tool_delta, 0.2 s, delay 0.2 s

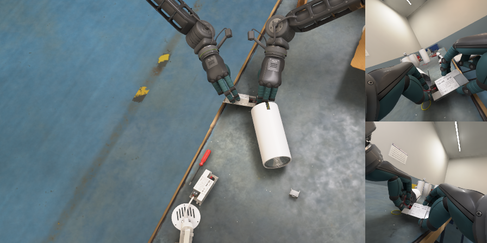R 57 1317 826, 45 67 -59, -3 -65 -76, 34, tips 16 22 124, 23 71 125, 6 71 125, -10 43 56. L 130 1320 803, -23 87 -44, 10 47 87, 2, tips 15 -34 125, 16 -59 125, 6 -44 74, -10 -40 66. Base. Camera 1352, -7 87 49, 100 8 0

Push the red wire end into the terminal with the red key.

R500500500500500500485t503529491i499484496m500487495r500499500 L500500497504501514501t500500500i500500500m500500500r500500500 B500500500
